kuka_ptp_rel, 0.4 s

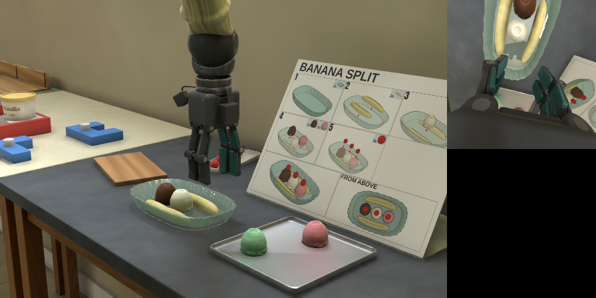R joints 139 6 20 113 -32 -33 122, 667 -90 98, 0 0 -100, 99 13 0, 60. Torso joints 658. Base. Camera 60 -1048 467, 53 80 -28, 84 -55 -1

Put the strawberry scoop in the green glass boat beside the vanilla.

PTP_REL {A1 -0.97, A2 7.23, A3 -4.39, A4 -3.29, A5 -2.78, A6 -2.88, A7 -6.77}
